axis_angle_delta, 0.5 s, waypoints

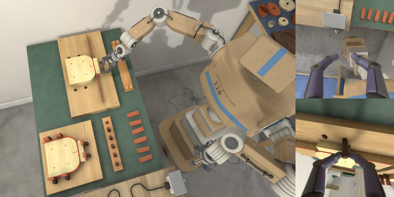R 539 -556 86, 54 -21 -81, 15 98 -15, 13, tips 0 -14 146, 0 15 146. L 360 190 333, 0 0 -100, 0 -100 0, 32, tips 0 24 146, 0 -24 147. Base. Camera 677 174 1327, -22 -32 -92, -89 45 6

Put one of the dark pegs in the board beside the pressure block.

right position: -0.2 -1.2 -0.6; rotation: 0.98 -0.17 -0.01 10.3; gripper: 0.1; thumb: 0.0 1.8 -0.9; index: 0.0 -2.8 -1.4
left position: 0.0 0.0 0.0; rotation: -0.64 -0.77 -0.04 0.1; gripper: 3.2; thumb: 0.0 0.0 0.0; index: 0.0 -0.1 0.1
base: 0.0 0.0 0.0
